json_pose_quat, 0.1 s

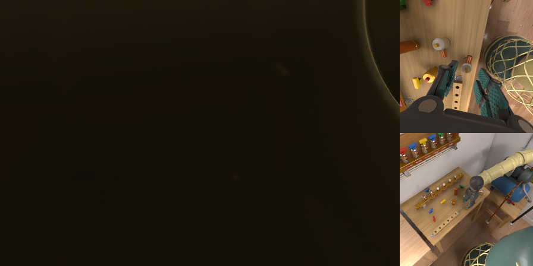R 534 11 862, -2 12 -99, -99 -12 0, 46. Camera 283 -379 1131, 68 61 -40, 70 -71 9
{"arm": {"position": [0.534, 0.011, 0.862], "rotation": [0.041, -0.746, 0.663, 0.046], "gripper": 0.046}}

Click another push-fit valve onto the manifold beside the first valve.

{"arm": {"position": [0.534, 0.011, 0.847]}}
